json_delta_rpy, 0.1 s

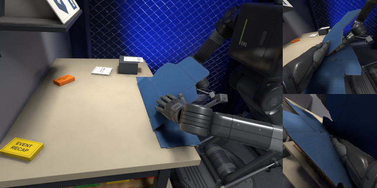R 404 28 746, 40 14 -91, 85 31 42, 31, tips 56 104 74, 27 144 96, 4 154 101, -18 145 97, -40 122 86. L 416 163 834, -38 -37 -85, -33 91 -25, 30, tips 58 -103 73, 27 -143 97, 5 -153 102, -18 -145 97, -39 -121 88. Base. Camera 689 647 1234, -20 -84 -50, -98 19 8

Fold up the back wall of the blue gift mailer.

{"right": {"grip": 0.16}, "left": {"position": {"x": -3.3, "y": -0.3, "z": -2.3}, "rotation": {"roll": -0.3, "pitch": 0.4, "yaw": 0.1}, "grip": 0.32, "thumb": {"thumb_x": -2.0, "thumb_y": -0.6, "thumb_z": 0.4}}}
